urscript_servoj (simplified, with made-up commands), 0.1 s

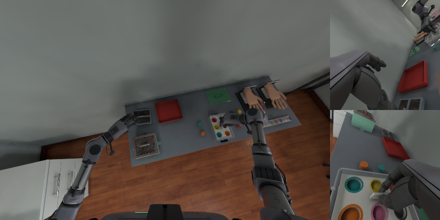R joints 10 34 73 72 -85 -80, 415 -413 84, -9 6 -99, 34 94 3, 0, tips 15 40 124, 21 54 125, 5 45 63, -12 43 56, -28 40 51. L joints -25 29 122 81 -37 -65, 384 206 190, 45 -37 -81, -50 65 -58, 96, tips 15 12 123, 26 -105 124, 5 -106 125, -16 -106 122, -40 -102 103. Torso joints 560. Base. Head 0 69. Camera 216 0 898, 36 0 -93, 0 -100 0
right: servoj([0.1801, 0.5928, 1.2813, 1.2638, -1.4888, -1.4039])
right: rq_move(255)
right: set_thumb([0.015, 0.040, 0.124])
right: set_index([0.021, 0.054, 0.125])
right: set_middle([0.005, 0.045, 0.063])
right: set_ring([-0.012, 0.043, 0.056])
right: set_little([-0.028, 0.040, 0.051])
left: servoj([-0.4378, 0.5068, 2.1322, 1.4127, -0.6485, -1.1356])
left: rq_move(0)
left: set_thumb([0.015, 0.012, 0.123])
left: set_index([0.026, -0.105, 0.124])
left: set_middle([0.005, -0.106, 0.125])
left: set_ring([-0.016, -0.106, 0.122])
left: set_little([-0.040, -0.102, 0.103])
set_torso([0.560])
set_base([0.000, 0.000, 0.0000])
set_head([0.0010, 1.1993])

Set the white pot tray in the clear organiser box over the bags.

right: servoj([0.1978, 0.5712, 1.2243, 1.2413, -1.4768, -1.4465])
right: rq_move(254)
right: set_thumb([0.019, 0.054, 0.119])
right: set_index([0.020, 0.040, 0.119])
right: set_ring([-0.012, 0.042, 0.056])
right: set_little([-0.027, 0.040, 0.051])
left: servoj([-0.4374, 0.5059, 2.1318, 1.4130, -0.6492, -1.1360])
